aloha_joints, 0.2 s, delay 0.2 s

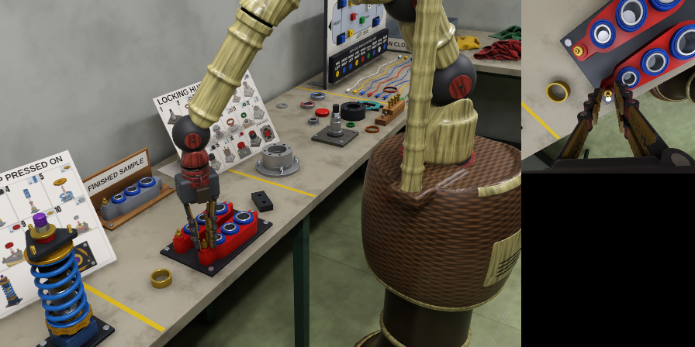R joints -63 29 33 84 0 34 -102, 307 531 78, 0 0 -100, -27 -96 0, 23. Torso joints 259. Base. Camera -576 1043 799, 69 -54 -48, -64 -77 -5
[-1.091, 0.500, 0.575, 1.466, -0.002, 0.593, -1.779, 0.17, 0.259, 0.000, 0.000, 0.000]

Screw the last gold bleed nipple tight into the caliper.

[-1.092, 0.498, 0.576, 1.466, -0.005, 0.590, -2.352, 0.17, 0.259, 0.000, 0.000, 0.000]
